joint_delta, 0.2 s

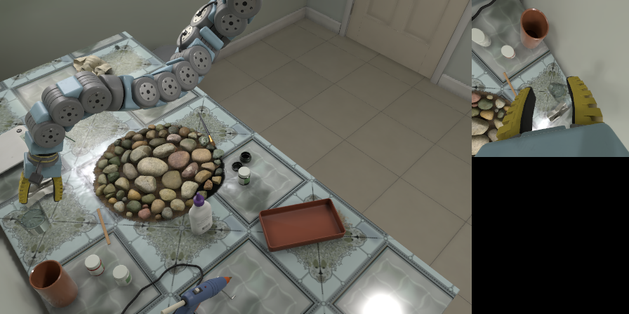R joints 35 16 -30 14 -37 -31 -79, 833 28 261, 41 4 -91, 89 -23 40, 59. Torso joints 416. Base. Camera 773 785 1085, -40 -51 -76, -79 61 1

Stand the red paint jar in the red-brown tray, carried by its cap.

R450483515508487515656499 B500500500
